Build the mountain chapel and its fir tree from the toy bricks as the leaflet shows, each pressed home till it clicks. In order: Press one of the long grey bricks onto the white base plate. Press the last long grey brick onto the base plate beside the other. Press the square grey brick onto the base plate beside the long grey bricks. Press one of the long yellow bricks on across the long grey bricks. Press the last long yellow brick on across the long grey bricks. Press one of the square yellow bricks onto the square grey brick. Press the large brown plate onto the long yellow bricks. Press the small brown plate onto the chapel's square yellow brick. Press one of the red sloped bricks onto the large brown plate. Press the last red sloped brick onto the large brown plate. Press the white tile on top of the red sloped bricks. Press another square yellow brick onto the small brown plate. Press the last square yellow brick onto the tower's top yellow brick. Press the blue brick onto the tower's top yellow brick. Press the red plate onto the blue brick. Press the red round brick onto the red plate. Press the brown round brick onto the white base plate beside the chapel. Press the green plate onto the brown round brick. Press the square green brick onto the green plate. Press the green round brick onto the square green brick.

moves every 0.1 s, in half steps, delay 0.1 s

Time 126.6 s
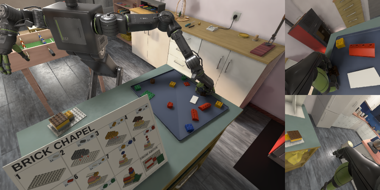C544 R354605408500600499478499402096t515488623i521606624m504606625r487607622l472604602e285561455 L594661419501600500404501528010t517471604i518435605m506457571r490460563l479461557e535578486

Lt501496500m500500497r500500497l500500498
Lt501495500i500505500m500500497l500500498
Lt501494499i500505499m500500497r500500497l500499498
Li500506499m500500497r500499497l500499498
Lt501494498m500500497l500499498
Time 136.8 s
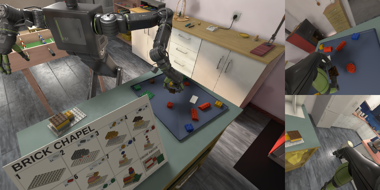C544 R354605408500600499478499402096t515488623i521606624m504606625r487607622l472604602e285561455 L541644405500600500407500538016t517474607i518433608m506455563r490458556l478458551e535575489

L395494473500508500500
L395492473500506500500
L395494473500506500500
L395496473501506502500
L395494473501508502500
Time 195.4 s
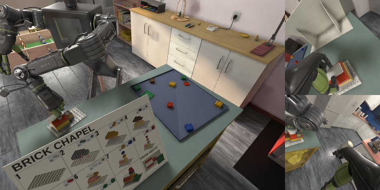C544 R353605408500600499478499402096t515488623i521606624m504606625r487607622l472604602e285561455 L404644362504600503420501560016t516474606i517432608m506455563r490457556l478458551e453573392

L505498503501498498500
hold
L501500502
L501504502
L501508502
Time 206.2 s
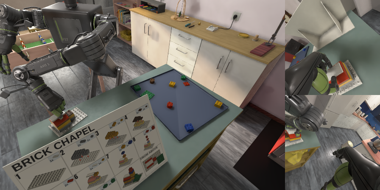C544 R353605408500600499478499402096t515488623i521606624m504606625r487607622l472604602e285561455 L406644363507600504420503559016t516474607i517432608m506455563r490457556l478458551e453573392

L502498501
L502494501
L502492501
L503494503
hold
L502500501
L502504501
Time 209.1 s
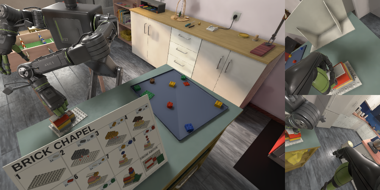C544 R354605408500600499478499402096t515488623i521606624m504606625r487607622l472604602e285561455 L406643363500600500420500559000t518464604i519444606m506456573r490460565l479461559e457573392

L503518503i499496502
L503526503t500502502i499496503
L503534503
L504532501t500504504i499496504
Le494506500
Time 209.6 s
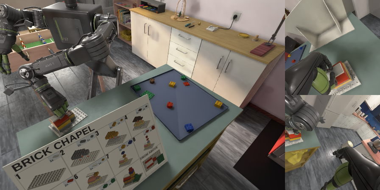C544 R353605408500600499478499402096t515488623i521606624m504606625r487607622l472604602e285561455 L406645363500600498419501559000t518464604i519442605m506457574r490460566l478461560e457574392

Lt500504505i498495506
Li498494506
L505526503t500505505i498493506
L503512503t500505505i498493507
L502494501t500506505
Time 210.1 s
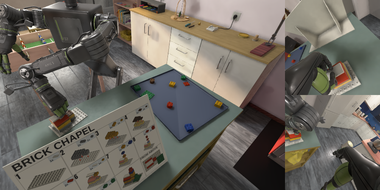C544 R353605408500600499478499402096t515488623i521606624m504606625r487607622l472604602e285561455 L406645363500600498419501559000t518464605i519442605m506457574r490460566l478461560e457573392

L504486501t500506505i498492507
L505480503t500509502i498489503
L504472505t500503498i498491501
L503468503t500501497i500498497
L503472503t500498497i501504496
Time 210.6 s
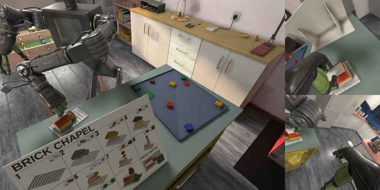C544 R353605408500600500478500402096t515488623i521606624m504606625r487607622l472604602e285561455 L406640362500600500420500559014t518473609i516431612m506457574r490460566l478461560e457571392

L501480502
hold
hold
Li500501499
hold
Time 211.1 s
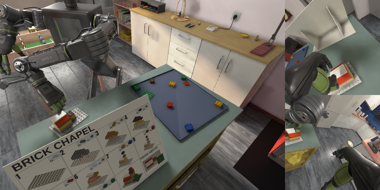C544 R353605408500600499478499402096t515488623i521606624m504606625r487607622l472604602e285561455 L406636363500600500420500559010t518471606i517435608m506457574r490460566l478461560e458569393

Li500501500
Lt500503504i500496506m500500504
L502498501t500514514i500484515m499495523
Lt500528518i502470517m497472544
Lt500532513i505467510m498448545
Lt500528504i505476502m498448528
Lt498515499i505489499m503462509
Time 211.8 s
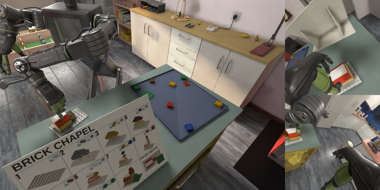C544 R353605408500600499478499402096t515488623i521606624m504606625r487607622l472604602e285561455 L406637363500600500420500559061t518496624i519406626m503434617r490460566l478461560e458569393

Lt498508498i503496499m503481500
Lt498503499
hold
hold
L524498506t499488501i500507501m500508500
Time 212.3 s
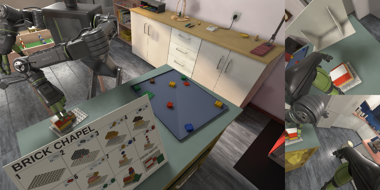C544 R353605408500600499478499402096t515488623i521606624m504606625r487607622l472604602e285561455 L406636363500600500420500559096t516512623i524394624m506394625r490460566l478461560e458569393

L549498511t500483501i500512501m500513500
L577498514i500514501m500513500
L596498517t500488500i500512500m500513500e592488516
L607500520500502500500t500486500i500512500m500512500e600488524
L607500520500502500500t500487500i500511500m500512500e598494531
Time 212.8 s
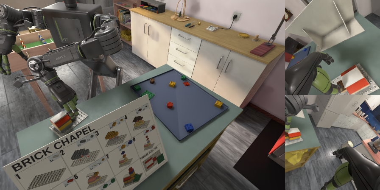C544 R353605408500600499478499402096t515488623i521606624m504606625r487607622l472604602e285561455 L421637365500600500420500560071t515495624i524409626m506408625r490460566l478461560e473567394

L605500520t500493500i500512500m500512500e600500539
L603500521t500497500i500505500m500505500e593502545
L605500518t500498500i500505500m500505500e596504554
L605500518t500493499i499504499m500503499r500500499l500500499e592510562
L603500519500502500500t500498500i500502500m500502500r499500500e586512569
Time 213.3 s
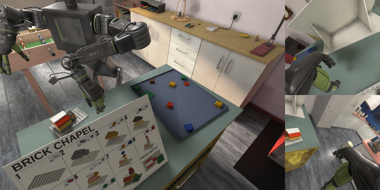C544 R354605408500600499478499402096t515488623i521606624m504606625r487607622l472604602e285561455 L451637370500600500420500560046t515483624i524422626m506423625r490460566l478461560e501567406

L603500519t500492499i500505499m500504499r500500499
L605500520t500502501i500499501m500500501r500500501l501500500
L605500520499500498500i500499500
L603500519
L603502519t500502500
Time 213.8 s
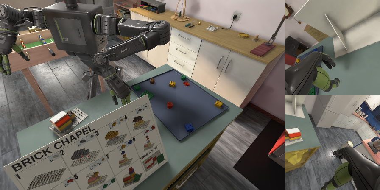C544 R354605408500600499478499402096t515488623i521606624m504606625r487607622l472604602e285561455 L480638374500600500421500561039t515480624i524425626m506425625r490460566l479461559e524573429

L603500519
L603500519
L603500521499502498500
L603500521e515538591
L603500521e506540579
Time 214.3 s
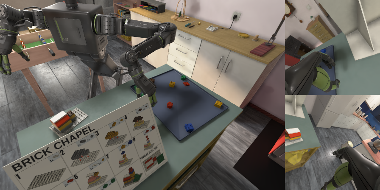C544 R354605408500600499478499402096t515488623i521606624m504606625r487607622l472604602e285561455 L508639379500600500421499562042t515481624i524425625m506425625r490460566l479461559e535584456

L603500519
L603500519
L603502521
L601500520e495518543
L601500520499502498500e495518533
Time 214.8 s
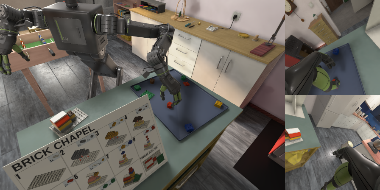C544 R354605408500600499478499402096t515488623i521606624m504606625r487607622l472604602e285561455 L538640384500600500422499562042t515481624i524425625m506425625r490460566l479461559e536591475

L603500519e496510524
L603502519e498504515
L601500520e498504509
L601500520e499502502
L603500519e501498489
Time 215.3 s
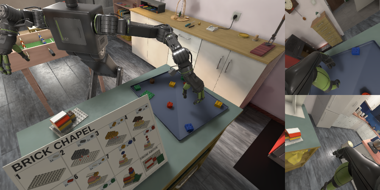C544 R354605408500600499478499402096t515488623i521606624m504606625r487607622l472604602e285561455 L566641389500600501422499563042t515481624i524425625m506425625r490460566l479461559e535594480

L602502517499502498500e503494481
L599506518e505492472
L597508519e504494462
L590516516
L580524513
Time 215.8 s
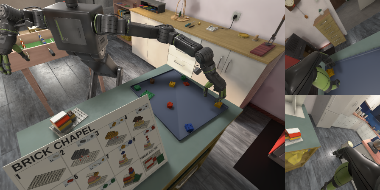C544 R354605408500600499478499402096t515488623i521606624m504606625r487607622l472604602e285561455 L595642393499600500423499564042t515481624i524425625m506425625r490460566l479461559e536593474

L557530509
L531530506
L511518503
hold
hold
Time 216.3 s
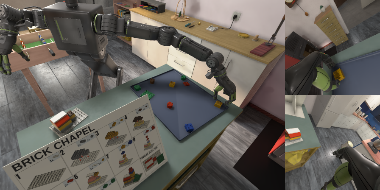C544 R354605408500600499478499402096t515488623i521606624m504606625r487607622l472604602e285561455 L609650396500600500423500564042t515481624i524425625m506425625r490460566l479461559e535590463

hold
hold
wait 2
L492496502
hold
hold
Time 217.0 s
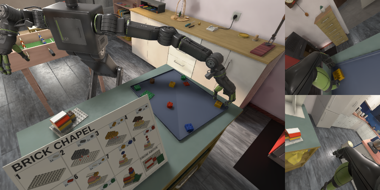C544 R354605408500600499478499402096t515488623i521606624m504606625r487607622l472604602e285561455 L608650395500600500423500564042t515481624i524425625m506425625r490460566l479461559e536590463

hold
L497508503
L496520501
L496524501
L498520501t500494500i500505500m500505500
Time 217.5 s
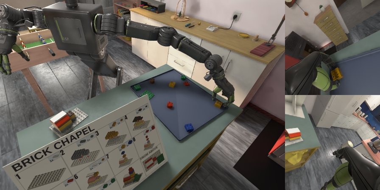C544 R354605408500600499478499402096t515488623i521606624m504606625r487607622l472604602e285561455 L608653395500600500423500564042t515481624i524425625m506425625r490460566l479461559e535591463

L496512501
L496502501m500505500
Lt500495500i500505500m500505500
hold
Lt501487497i499506499m500507498r500500498l500500499
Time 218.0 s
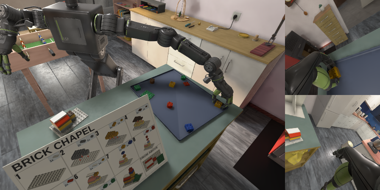C544 R354605408500600499478499402096t515488623i521606624m504606625r487607622l472604602e285561455 L608656395500600500423500564030t515475625i524431625m506431626r490460566l479461559e535591462

Lt502474491i499511497m499512495r500500497l500500498
Lt503471489i498512496m499513494l500500497
Lt502477492i499510497m499511495r500500497
L497494503t501480494i499511497m500512496r500500497l501499497
L497472503t501481494r500500497
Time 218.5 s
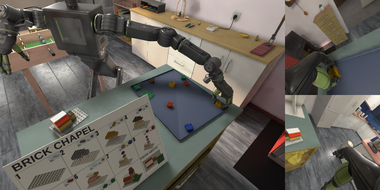C544 R354605408500600499478499402096t515488623i521606624m504606625r487607622l472604602e285561455 L608656395500600500423500564026t516472624i523431625m506432625r490460563l479461556e535591462

L492448500500502500500t501482495i499511498m500511497r500500497l501499498
L470436496500512500500t501483496i499509498m500510497r500500497l500500498
L445434495500524500500t500484496i499508498l500500498
L428448495500532500500t500486496i499507498m499508497r500499497l500500498
L419468493500536500500t500488497i499505499m499506498l500499498e496522545
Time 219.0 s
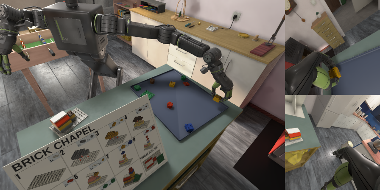C544 R354605408500600499478499402096t515488623i521606624m504606625r487607622l472604602e285561455 L600642394500600500431500573027t515474624i524432625m507432626r490460559l479460553e536591470

L416482490500538500500t501489497i499504499
L416488488501540502500r499499499
L414492489501540502500t501488497i500505499l500499499
L414494489499538502500t501486497i500506499m500507498r500499499
L414494489499538502500t501485496i500507498m500508497r500498499
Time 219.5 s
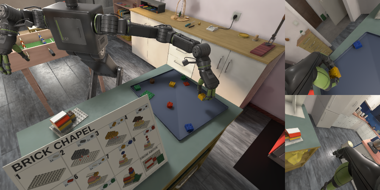C544 R354605408500600499478499402096t515488623i521606624m504606625r487607622l472604602e285561455 L577639392501600500461500592027t515474624i524432625m506432626r490459557l478458551e535595481

L414494491501538502500e496510514
L416494490500538500500e496510509
L416494488500538500500i499506499m500507498e497512503
L416494488501538502500
L416494490501538502500
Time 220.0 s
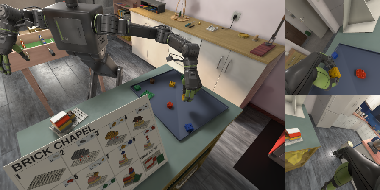C544 R354605408500600499478499402096t515488623i521606624m504606625r487607622l472604602e285561455 L554638389501600500497500600027t515474624i524432625m507432626r490457556l478458551e533598485

L414494491501538502500
L416494490500538500500
L416492490500538500500t501487497e502502485
L416494490501538502500
L416494490501538502500
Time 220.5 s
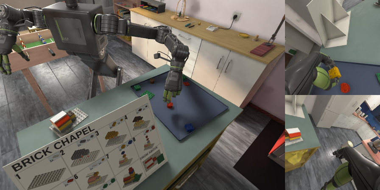C544 R354605408500600499478499402096t515488623i521606624m504606625r487607622l472604602e285561455 L532636386501600500533500595027t515474624i524432625m507432626r490457556l478458551e534597483

L416494490500538500500t501488497
L416494490498538501500i499505498
L416494490498538501500e504490463
L416494490500538500500e504492462
L416494490500536500500t501486497i499506499m499508497
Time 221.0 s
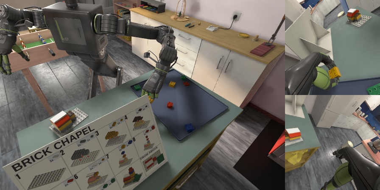C544 R354605408500600499478499402096t515488623i521606624m504606625r487607622l472604602e285561455 L509636384500600500565500576027t515474624i523432625m507432626r490457556l478458551e535594475

L416494490501536502500t501483496i499508499m499509497
L417494492501538502500
L417494492500538500500
L416494490500538500500t500485496i500507498m500508497
L416494490498538501500t500487497i500506499m500507498
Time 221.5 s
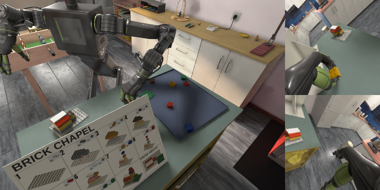C544 R354605408500600499478499402096t515488623i521606624m504606625r487607622l472604602e285561455 L486635381500600500587499549027t515474624i523432625m506432626r490457556l478458551e536587461

L417494492498538501500t500489498i500505499m500506498
L417494492500536500500t500490498
L417494492500536500500t500491498i499504499
L417496492501538502500t500492498i499503499m500505498
L417496492501538502500t500493498m500504498l500500501
